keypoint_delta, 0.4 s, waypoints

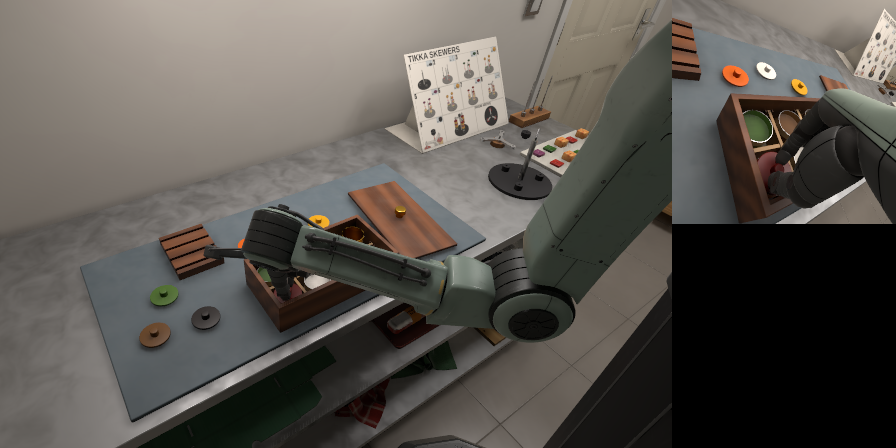R -60 622 563, 0 100 0, 19 0 98, 3, tips 19 41 148, 21 71 150, 9 54 75, -13 51 68. Base. Camera 704, 3 64 77, 100 -5 0

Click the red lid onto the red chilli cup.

R500496500499500496501500505t500499500i500500500m500500500r500499500 B500500500
